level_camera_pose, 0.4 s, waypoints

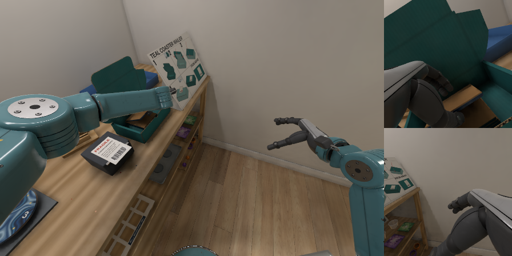R 282 357 310, -57 69 45, 49 -15 86, 96, tips 15 -12 123, 21 106 124, 4 106 125. L -227 407 495, -22 92 33, 88 33 -35, 45, tips 15 -14 124, 21 -73 125, 4 -73 125. Base. Camera 483, 0 73 68, 100 0 0
R570589328443569545549485586096t500500500i500500500m500500500 L443602374478592533588533465045t500500500i500500500m500500500 B500500500

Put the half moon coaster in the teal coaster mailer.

R571589328 L444606374488596525591521464061t501509500i500491500m500491500
